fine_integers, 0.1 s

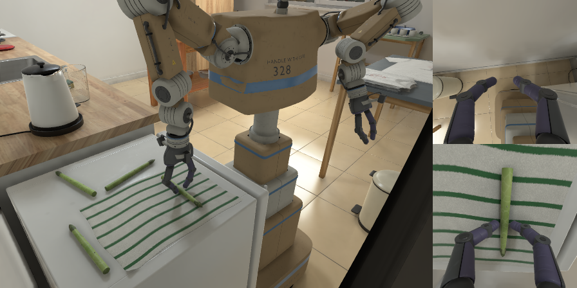R 125 -498 875, 0 0 -100, -10 100 0, 19, tips 0 -19 146, 0 17 146. L 366 115 937, 50 0 -86, 0 -100 0, 29, tips 0 23 146, 0 -23 147. Base. Camera 697 -842 1409, -66 55 -51, 63 77 2
12476,-49820,87489,-1519,31358,14,1882,0,-1854,14554,0,1688,14611,36635,11464,93717,30322,71,8165,2912,0,2322,14616,0,-2250,14693,0,0,0

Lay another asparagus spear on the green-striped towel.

12338,-50060,90856,-1385,31367,0,2118,0,-1950,14554,0,1802,14611,36639,11453,93724,30319,72,8169,2912,0,2321,14621,0,-2287,14702,13,3,2
